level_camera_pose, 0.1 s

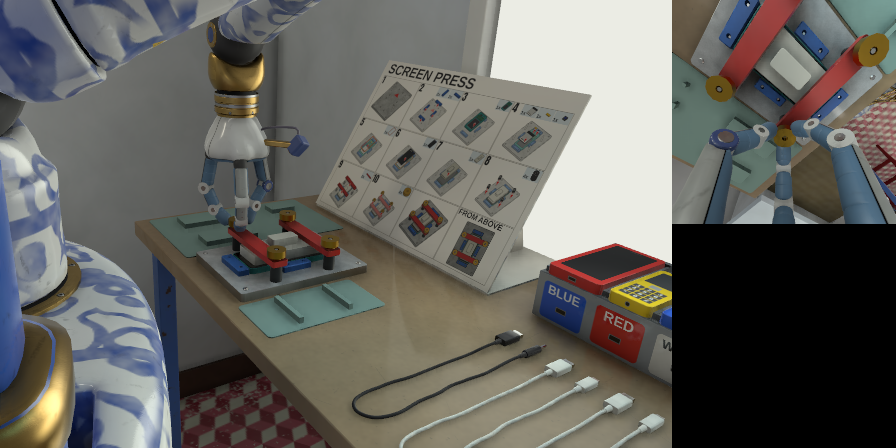R -124 299 810, 1 100 -1, -70 0 -71, 19, tips 0 -17 146, 17 8 146, -15 8 146. Base. Camera 359, 2 35 94, 100 -6 0
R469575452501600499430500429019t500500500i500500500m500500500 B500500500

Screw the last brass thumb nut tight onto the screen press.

R469575452501600499404500472004t500512495i483493491m516492492
